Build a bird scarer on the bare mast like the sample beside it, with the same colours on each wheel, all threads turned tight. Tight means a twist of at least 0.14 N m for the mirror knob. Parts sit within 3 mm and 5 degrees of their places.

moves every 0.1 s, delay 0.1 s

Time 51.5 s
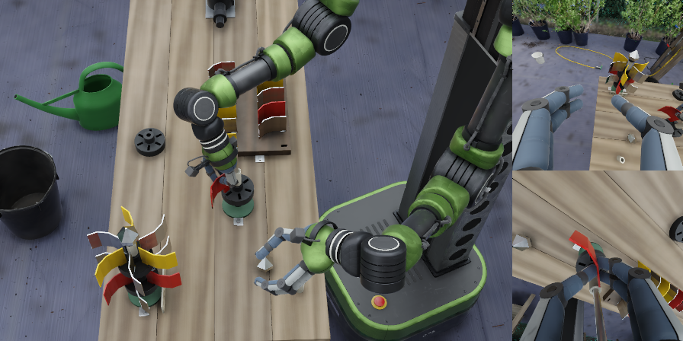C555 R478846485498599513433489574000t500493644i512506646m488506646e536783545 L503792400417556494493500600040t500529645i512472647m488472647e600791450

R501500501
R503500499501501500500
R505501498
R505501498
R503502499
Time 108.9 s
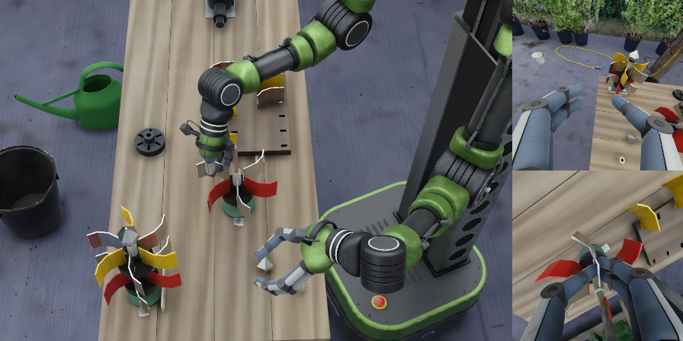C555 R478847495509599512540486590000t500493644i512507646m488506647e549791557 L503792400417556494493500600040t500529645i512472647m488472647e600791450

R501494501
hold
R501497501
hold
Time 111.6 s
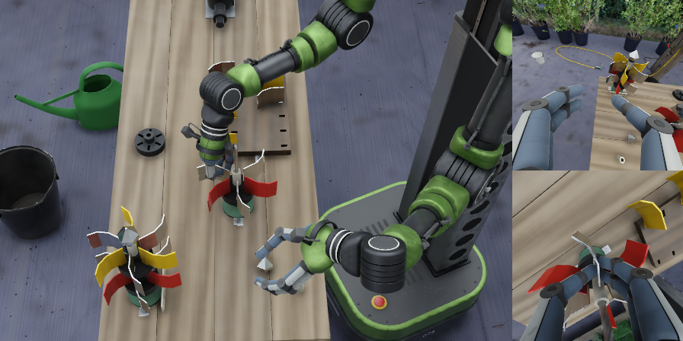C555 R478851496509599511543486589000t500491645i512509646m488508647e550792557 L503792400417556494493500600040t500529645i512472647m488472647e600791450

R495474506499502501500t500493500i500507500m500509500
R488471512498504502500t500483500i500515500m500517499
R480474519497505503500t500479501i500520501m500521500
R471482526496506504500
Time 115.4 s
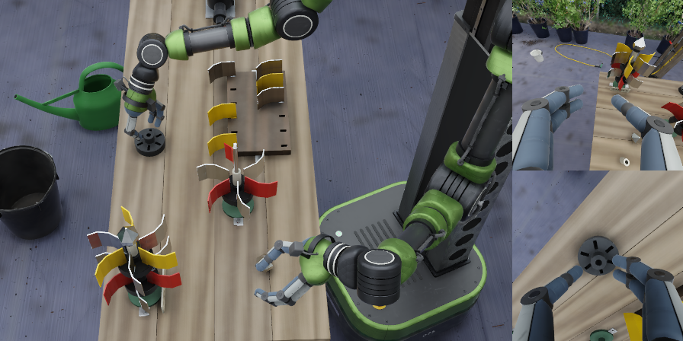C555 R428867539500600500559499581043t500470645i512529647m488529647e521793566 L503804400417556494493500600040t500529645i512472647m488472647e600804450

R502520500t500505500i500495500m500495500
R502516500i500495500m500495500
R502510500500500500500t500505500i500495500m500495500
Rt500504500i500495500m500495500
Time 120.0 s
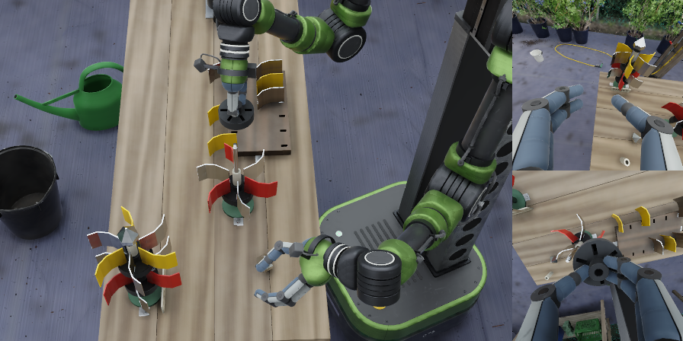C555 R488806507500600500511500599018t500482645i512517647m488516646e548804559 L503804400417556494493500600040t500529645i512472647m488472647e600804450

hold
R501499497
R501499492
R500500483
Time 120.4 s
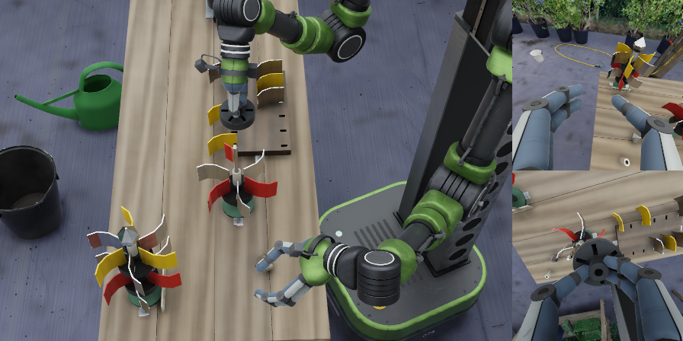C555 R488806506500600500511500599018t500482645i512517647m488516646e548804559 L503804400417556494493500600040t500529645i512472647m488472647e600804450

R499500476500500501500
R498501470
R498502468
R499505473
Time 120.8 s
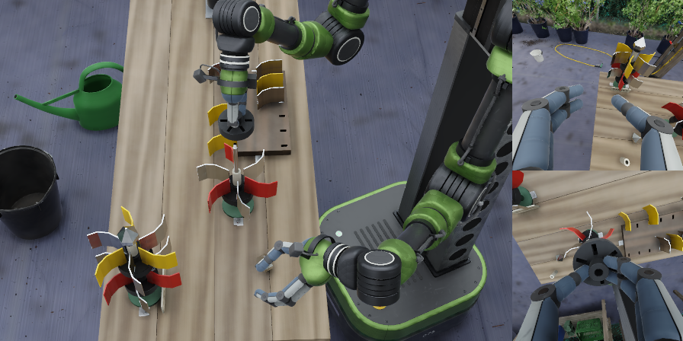C555 R488806498500600501510499599018t500482645i512517647m488516646e546803556 L503804400417556494493500600040t500529645i512472647m488472647e600804450

R500507479500500500500
R501510488
R500512495
R501513499
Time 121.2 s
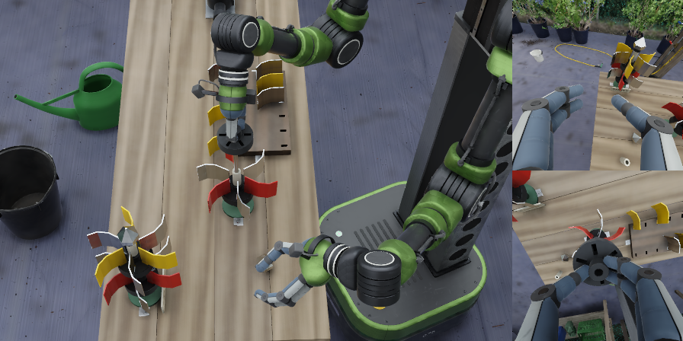C555 R487809491500600501511499599018t500482645i512517647m488516646e545802553 L503804400417556494493500600040t500529645i512472647m488472647e600804450

R501515501500500501500
R501518501
R501523501
R500531501
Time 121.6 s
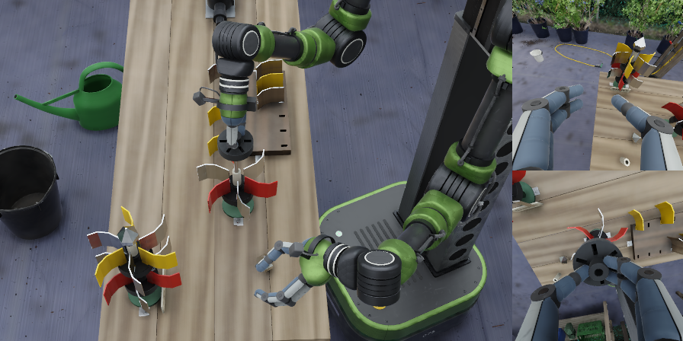C555 R487814491500600501510499599018t500482645i512517647m488516646e547803554 L503804400417556494493500600040t500529645i512472647m488472647e600804450

R501538501
R501542501
R501542501
R501536501
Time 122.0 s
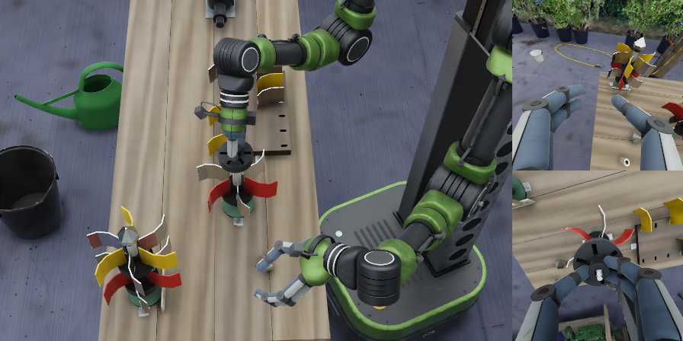C555 R487827491499600502510499599017t500482645i512517647m488516646e551804557 L503804400417556494493500600040t500529645i512472647m488472647e600804450

R501528501
R501519501
R501511501
R501505501
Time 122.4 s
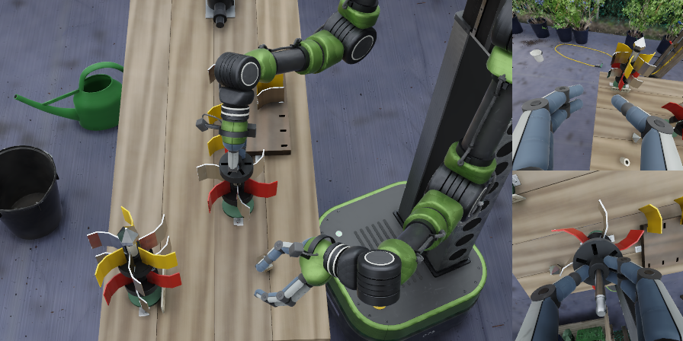C555 R487836491499600501511499599017t500482645i512517647m488516646e554806559 L503804400417556494493500600040t500529645i512472647m488472647e600804450

hold
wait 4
R501500501t500505498i500495498m500496499
R501499501t500499500i500499500m500499500
R501493501t500498500i500502500m500502500
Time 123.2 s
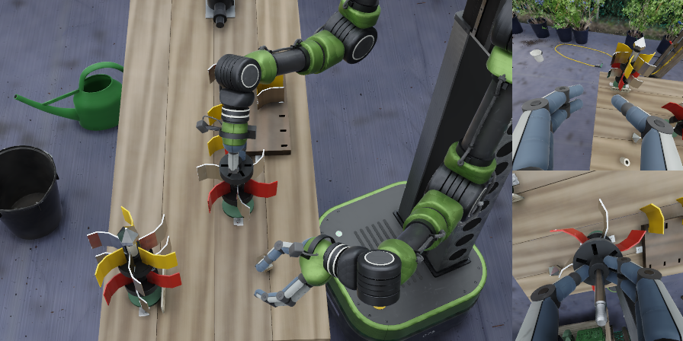C555 R487837491499600501511499599018t500482645i512517647m488517646e554806560 L503804400417556494493500600040t500529645i512472647m488472647e600804450

R501484501t500497500i500503500m500503500
R501470501t500497500i500504500m500504500
R501458500t500493500i500509500m500508500
R502450499t500492501i500509500m500509500
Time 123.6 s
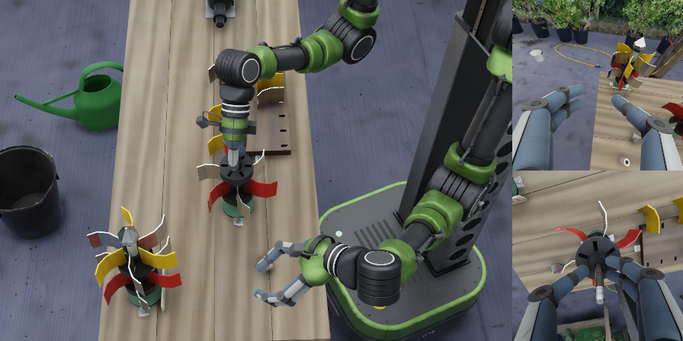C555 R487833491499600501510499599024t500479645i512520647m488519647e554805559 L503804400417556494493500600040t500529645i512472647m488472647e600804450

R504448496
R509454488
R515465480i500501500
R521482470
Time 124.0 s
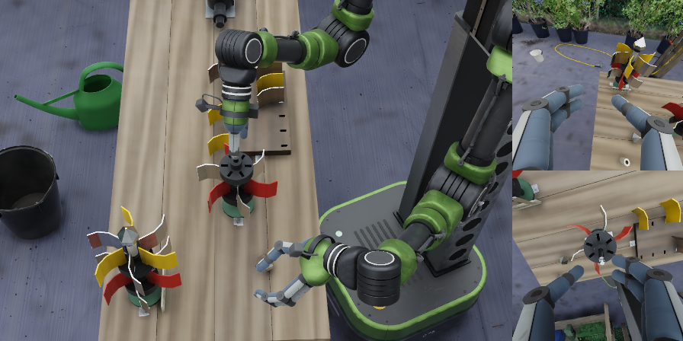C555 R489816488499600501511499599040t500471646i512529647m488528647e549803555 L503804400417556494493500600040t500529645i512472647m488472647e600804450

R526499464
R527514461499500499500
R528525461
R527532461
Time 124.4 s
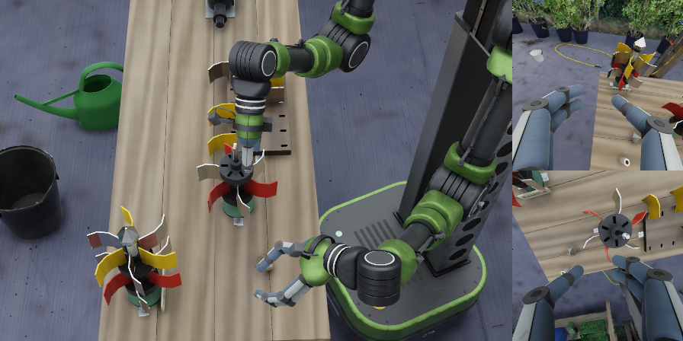C555 R496816477499600501511499599040t500471646i512529647m488528647e549802549 L503804400417556494493500600040t500529645i512472647m488472647e600804450

R526537462
R525540463
R525542463
R524543464
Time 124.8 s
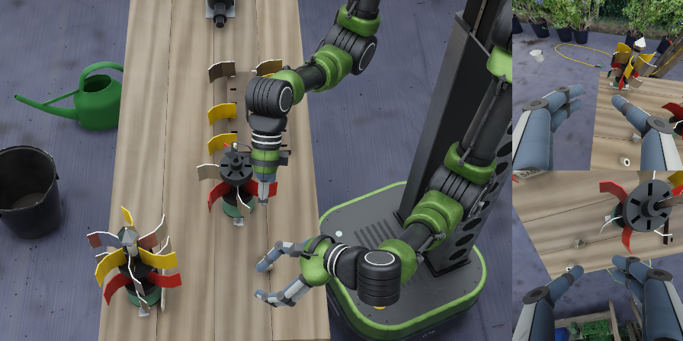C555 R505828464500600501511499599040t500471646i512529647m488528647e553802547 L503804400417556494493500600040t500529645i512472647m488472647e600804450

R524544464
R524545464
R524546464
R524546464
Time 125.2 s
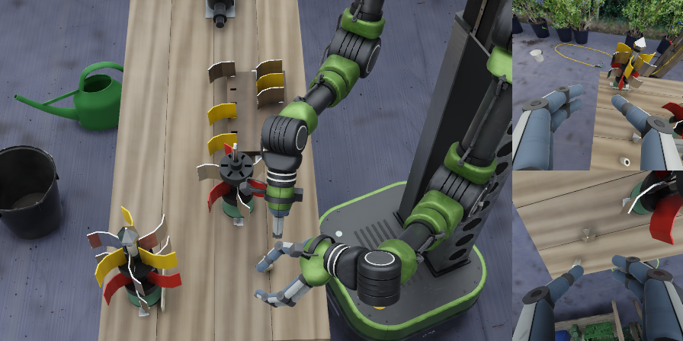C555 R511841453500600501511499599040t500471646i512529647m488528647e555802543 L503804400417556494493500600040t500529645i512472647m488472647e600804450

R523546464
R523544466
R520540469
R516531476
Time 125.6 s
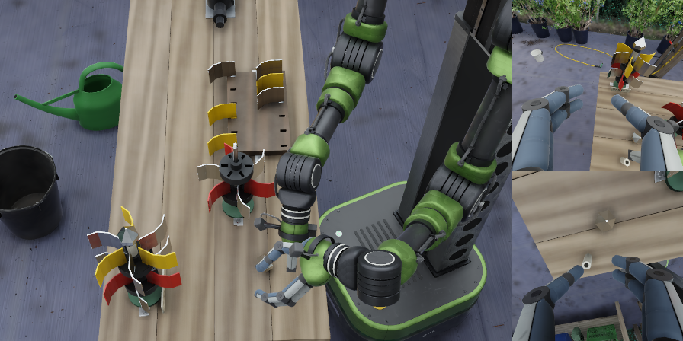C555 R520858439500600501511499599040t500471646i512529647m488528647e556799537 L503804400417556494493500600040t500529645i512472647m488472647e600804450

R512522484
R507512492
hold
hold
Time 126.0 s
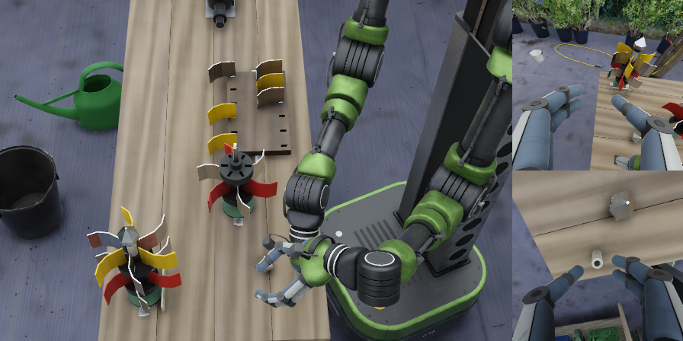C555 R523865434500600501511499599040t500471646i512529647m488528647e556796531 L503804400417556494493500600040t500529645i512472647m488472647e600804450

hold
hold
R501504499499499500500t500505500i500495500m500496500
R501511498t500506500i500494500m500495500
R501519498t500506500m500495500
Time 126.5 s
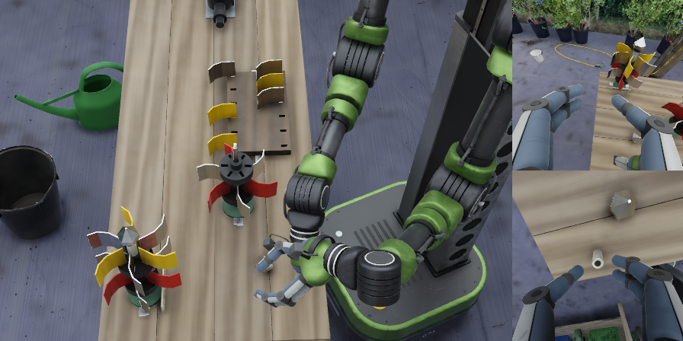C555 R523866433500600500510500599039t500472646i512528647m488528647e556796531 L503804400417556494493500600040t500529645i512472647m488472647e600804450

R501525499499500500500t500506500i500494500m500495500
R501524500t500506500i500494500m500495500
R501520501t500506500i500494500m500495500
R500512501t500506500i500494500m500495500
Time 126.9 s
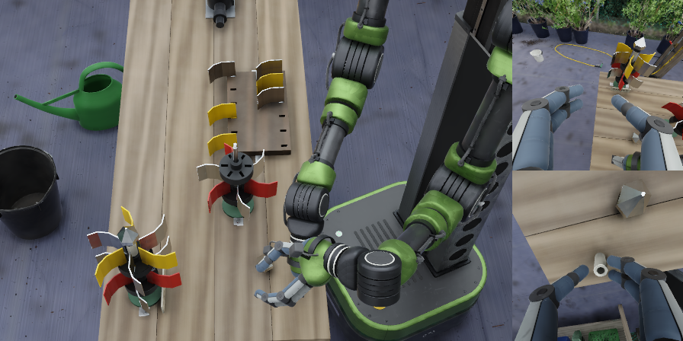C555 R524873432500600500510500600025t500480646i512521647m488522647e555795528 L503804400417556494493500600040t500529645i512472647m488472647e600804450

Rt500506500i500494500m500495500
Rt500506500i500494500m500495500
Rt500506500i500494500m500495500
Rt500502499i500498499m500499500
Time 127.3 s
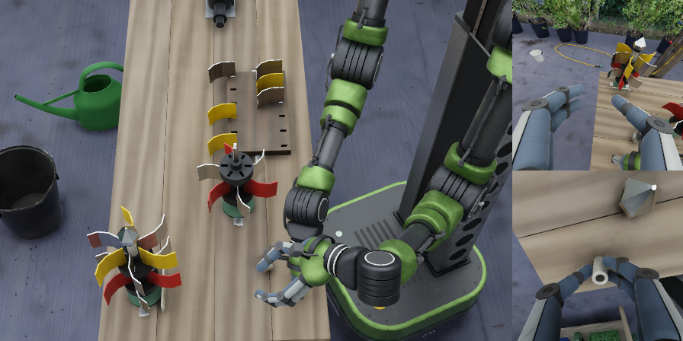C555 R523876432500600499510501600012t500486646i512515647m488516647e555794527 L503804400417556494493500600040t500529645i512472647m488472647e600804450

Rt500505497i500495497m500497498
Rt500509495i500492496m500494497
Rt500512495i500491497m500492497
Ri500491497
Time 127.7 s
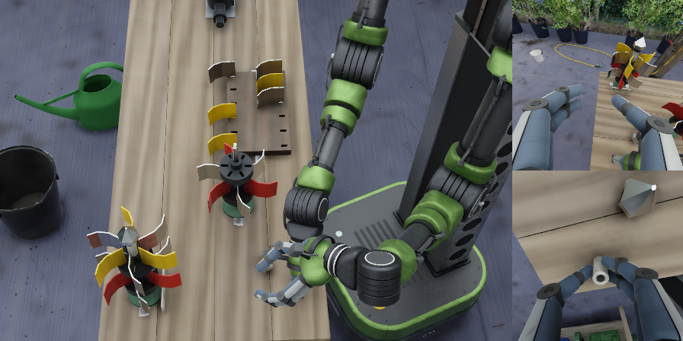C555 R523876432500600499510501600010t500488645i512513647m488515646e555794527 L503804400417556494493500600040t500529645i512472647m488472647e600804450

Rt500510496
R501497501i500490496m500492497 L501497502
R501491501e499491498 L501491502e499492499
R501483501e499482498 L501483502e499483499
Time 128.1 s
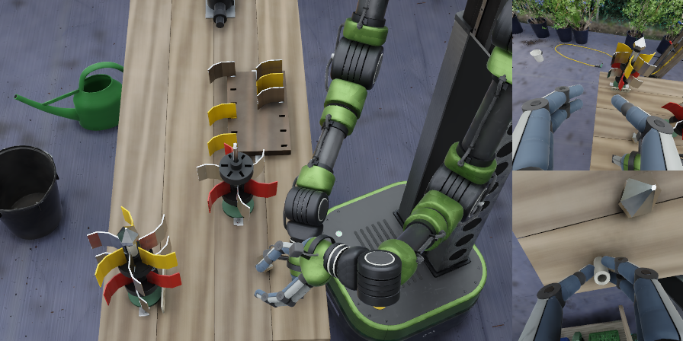C555 R523876432500600499510501599009t500489645i512514647m488515646e555794527 L503804400417556494493500600040t500529645i512472647m488472647e600804450

R501474501e499475499 L501474501e499475499
R501467502e500473500 L501467502e498472498
R501466502e500472500 L501466502e498471498
R500467502e499471500 L500467502e498471498
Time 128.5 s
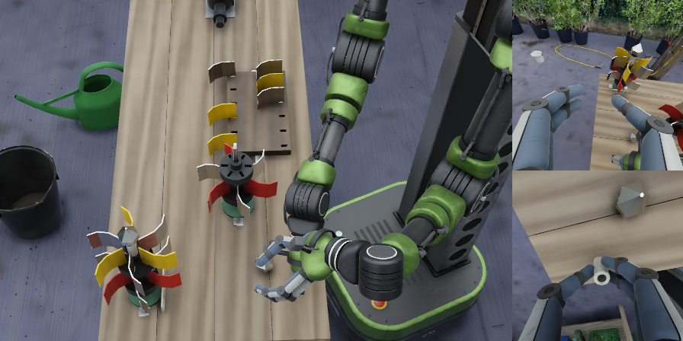C555 R524869432500600499510501599009t500489645i512514647m488515646e555788528 L503797400417556494493500600040t500529645i512472647m488472647e600798450

R500469501e499470498 L500470501e499471498
R500471501e499470498 L500471501e499471499
R500471501e499470498 L501471501e499471499
R501473501e499470498 L501472501e500471500
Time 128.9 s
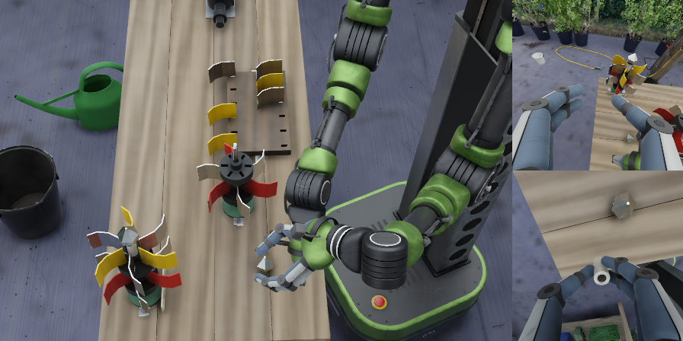C555 R523859432500600499510501599009t500489645i512514647m488515646e555779528 L503787400417556494493500600040t500529645i512472647m488472647e599788449

R501477501e498469496 L501477502e501472501
R501485501e498477496 L501485502e501480501
hold
hold
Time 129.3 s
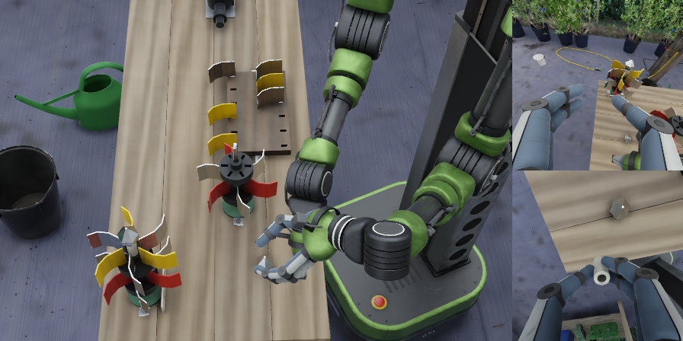C555 R523851432500600499510501599009t500489645i512514647m488515646e555770527 L503780400417556494493500600040t500529645i512472647m488472647e600779450

hold
R498495505
R495490510
R490483520500499500500
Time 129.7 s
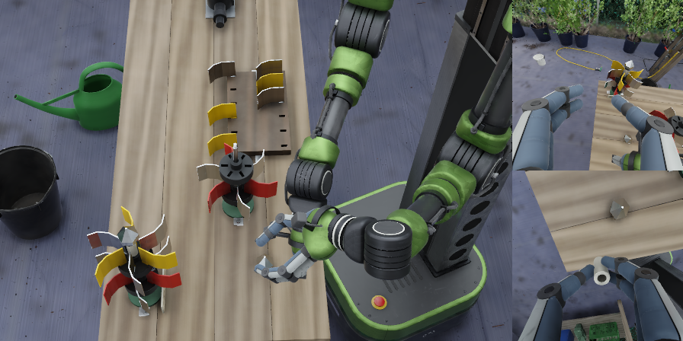C555 R523851432500600499510501600009t500489645i512514647m488515646e555769528 L503779400417556494493500600040t500529645i512472647m488472647e600779450

R484475528
R478467537500498500500
R474460543500498500500 L500499502
R471456547501497500500
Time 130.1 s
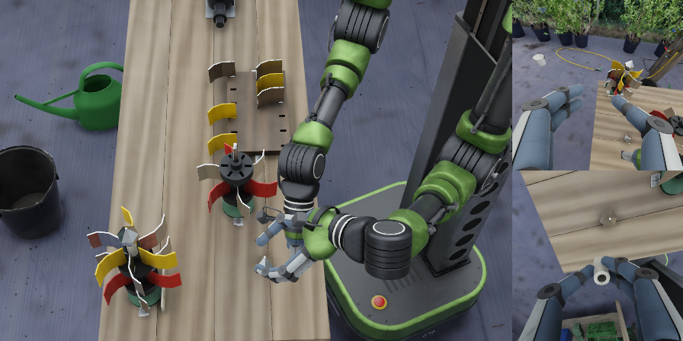C555 R519844440500600499509501600009t500489645i512514647m488515646e556773536 L503779400417556494493500600040t500529645i512472647m488472647e600779450

R470455549
R470454550501497500500
R470454550
R470454550500498500500
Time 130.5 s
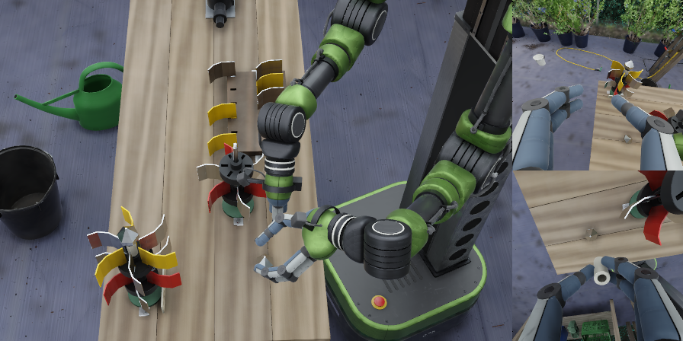C555 R509830455500600499506501600009t500489645i512513647m488515646e556778547 L503779400417556494493500600040t500529645i512472647m488472647e600779450

R470455550501498500500t500508497
R470455550501497500500
R470455549501497500500
R471456547
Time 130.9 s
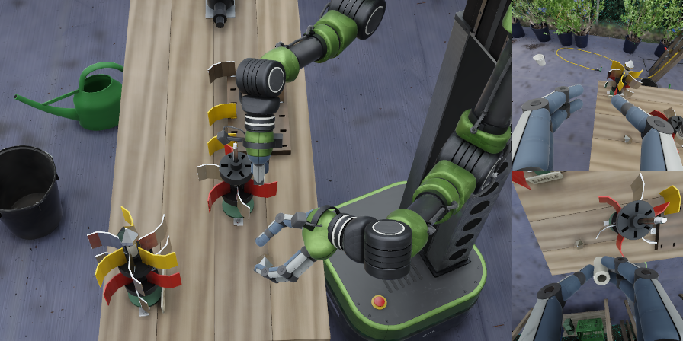C555 R501817469500600499504501600009t500489645i512513647m488515646e555779553 L503779400417556494493500600040t500529645i512472647m488472647e600779450

R473459544501498500500
R478466537501498500500
R483473530
R489481521
